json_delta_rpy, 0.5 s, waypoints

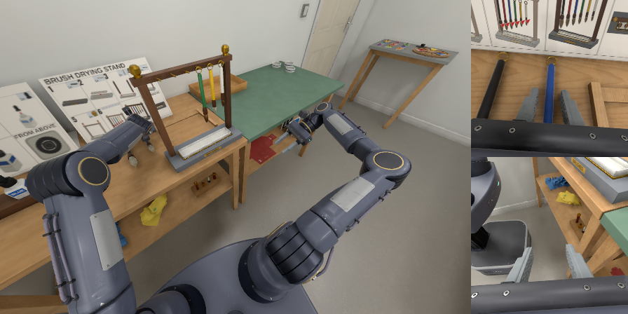R 421 -431 874, 4 80 -60, 100 -1 5, 50. L 778 141 869, 71 19 -68, 25 -97 0, 33. Base. Camera 44 -34 1381, 60 -27 -75, -41 -91 0

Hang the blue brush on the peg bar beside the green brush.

{"right": {"position": {"x": 0.1, "y": 0.0, "z": 0.0}}, "left": {"position": {"x": 0.6, "y": 0.2, "z": -0.9}, "rotation": {"roll": 0.0, "pitch": 0.1, "yaw": -0.4}, "grip": 0.00}}
